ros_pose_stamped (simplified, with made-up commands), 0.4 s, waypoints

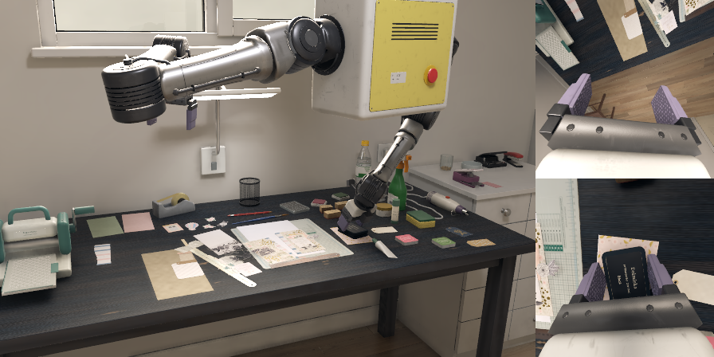R 307 -233 34, 53 -3 -85, -6 -100 0, 65. L 319 408 442, 9 0 -100, -74 -67 -7, 94. Base. Camera -870 953 670, 78 -56 -28, -58 -82 1
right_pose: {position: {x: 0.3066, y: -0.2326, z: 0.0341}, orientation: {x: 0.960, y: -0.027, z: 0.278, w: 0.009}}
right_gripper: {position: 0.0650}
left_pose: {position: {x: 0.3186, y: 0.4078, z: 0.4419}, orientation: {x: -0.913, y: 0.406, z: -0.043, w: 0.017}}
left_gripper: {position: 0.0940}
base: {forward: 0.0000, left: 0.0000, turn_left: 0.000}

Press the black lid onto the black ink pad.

right_pose: {position: {x: 0.3059, y: -0.2327, z: 0.0269}, orientation: {x: 0.960, y: -0.027, z: 0.278, w: 0.009}}
right_gripper: {position: 0.0550}
left_pose: {position: {x: 0.3186, y: 0.4076, z: 0.4418}, orientation: {x: -0.913, y: 0.406, z: -0.043, w: 0.017}}
base: {forward: 0.0000, left: 0.0001, turn_left: 0.000}
